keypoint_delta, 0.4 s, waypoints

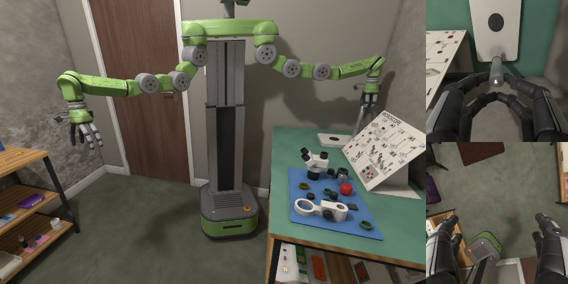R -559 350 779, 4 99 -14, -87 10 49, 126, tips 18 -74 147, 18 74 147, -18 74 147, -18 -74 147. L 932 343 1188, 7 100 -3, 33 0 94, 18, tips 18 16 145, 18 -18 146, -18 -5 141, -18 5 141. Base. Camera 1348, -1 42 91, 100 3 0

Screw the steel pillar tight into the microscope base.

R499500500501500500501501500 L494499494498500460479500519t500476488i500536480m500523486r500478487 B500500500
